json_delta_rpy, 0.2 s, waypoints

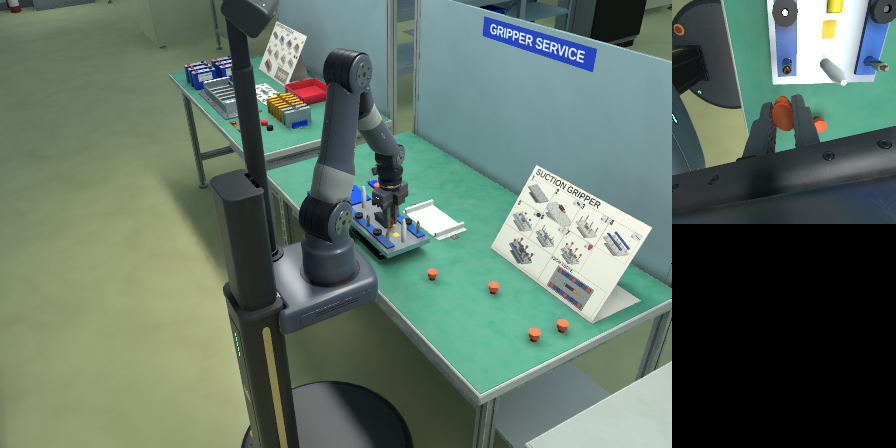R 324 110 170, 0 -1 -100, 96 27 0, 19. Base. Camera -483 -1179 1140, 37 76 -54, 88 -46 -5

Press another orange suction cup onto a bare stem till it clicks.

{"arm": {"position": {"x": 2.4, "y": 21.5, "z": -8.8}, "rotation": {"roll": 0.5, "pitch": 0.1, "yaw": -0.1}, "grip": 0.01}, "base": {"forward": -0.1, "left": -0.1, "turn_left": 0.0}}
